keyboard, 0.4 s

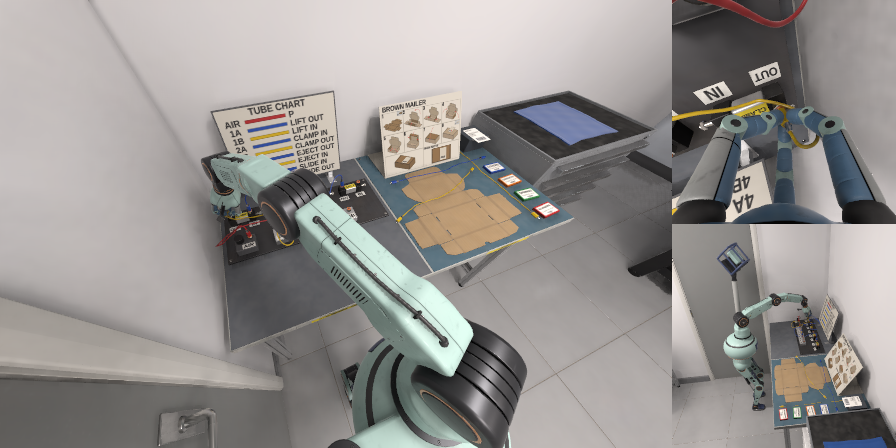R -399 634 534, -32 94 15, -85 -35 38, 5, tips 0 -9 145, 9 7 146, -9 7 146. Base. Head -20 53. Camera 710, 0 80 60, 100 0 0

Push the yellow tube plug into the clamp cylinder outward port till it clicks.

> a1 r8 s1 z37
